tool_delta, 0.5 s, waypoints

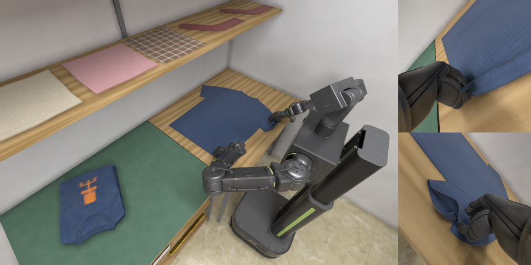R 562 975 952, -1 100 1, -88 -2 47, 6, tips 14 36 99, 18 53 103, 3 57 103, -10 60 102, -23 62 92. L 156 975 660, -1 100 0, 76 1 -65, 6, tips 14 -35 100, 17 -52 103, 3 -55 103, -10 -57 102, -23 -59 92. Base. Camera 1766, 2 75 66, 100 -2 0

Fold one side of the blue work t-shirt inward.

R500508502500500500511t499496502i500501502m500500501r500493500l500493500 L500493502500500500507t499501501i500501501m500500501r499506500l500506500 B500500500
